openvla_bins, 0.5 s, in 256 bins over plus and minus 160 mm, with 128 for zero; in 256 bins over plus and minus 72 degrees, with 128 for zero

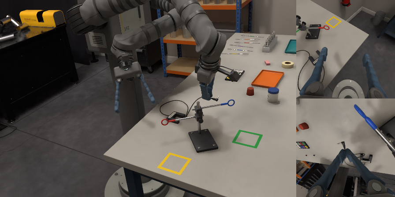R 218 -12 1094, 11 63 77, -49 71 -51, 0. L -49 26 1101, 21 94 -27, -96 24 11, 124. Camera 617, -12 -88 -47

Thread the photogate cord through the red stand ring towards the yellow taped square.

83 137 122 133 176 180 0 128 128 128 128 128 128 255
